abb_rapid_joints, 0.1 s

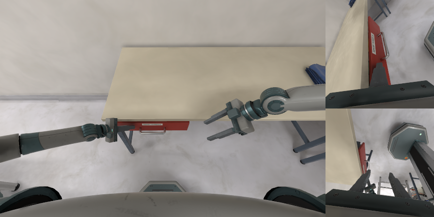R joints 108 65 -141 134 92 -28 -35, 393 -207 959, 0 58 -82, -100 0 0, 69. L joints 38 56 -87 102 41 -8 142, 516 192 744, 43 -64 -63, -82 1 -57, 0. Torso joints 796. Base. Head 0 55. Camera 126 0 1510, 57 0 -82, 0 -100 0
T_ROB_R: MoveAbsJ [108.1,64.5,-141.2,134.3,92.2,-28.2,-35.5], vmax, fine, tool0;
T_ROB_R: g_MoveTo 68.6;
T_ROB_L: MoveAbsJ [37.7,56.4,-87.4,102.5,40.6,-7.9,141.7], vmax, fine, tool0;
T_ROB_L: g_MoveTo 0.0;
Set_torso [795.6];
Set_base [0.0,0.0,0.0];
Set_head [0.0,55.0];

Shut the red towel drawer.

T_ROB_R: MoveAbsJ [108.1,64.5,-141.2,134.2,92.3,-28.2,-35.5], vmax, fine, tool0;
T_ROB_L: MoveAbsJ [38.7,55.9,-88.0,101.5,41.1,-7.3,141.5], vmax, fine, tool0;
T_ROB_L: g_MoveTo 0.3;
